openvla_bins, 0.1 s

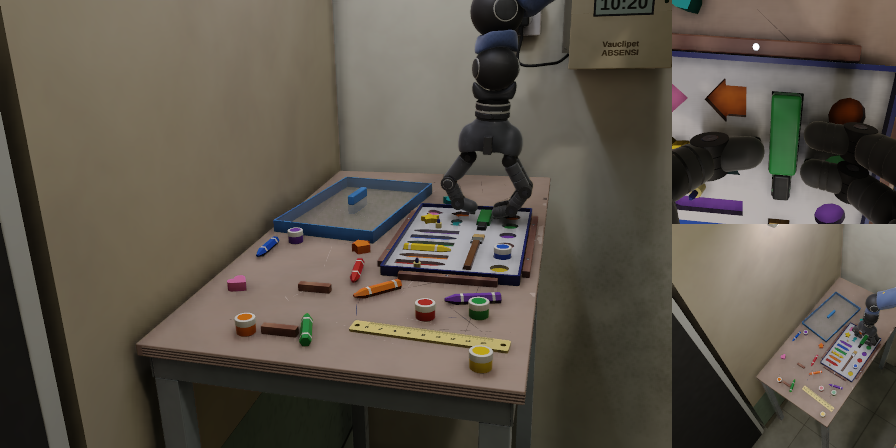R 275 -20 1292, 0 94 33, 95 10 -29, 27, tips 0 -26 158, 15 23 160, -15 23 160. Base. Camera 437, -5 -94 -32

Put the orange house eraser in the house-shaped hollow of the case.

120 123 123 128 130 129 41 128 128 128 128 128 128 128 128 128 128 128 128
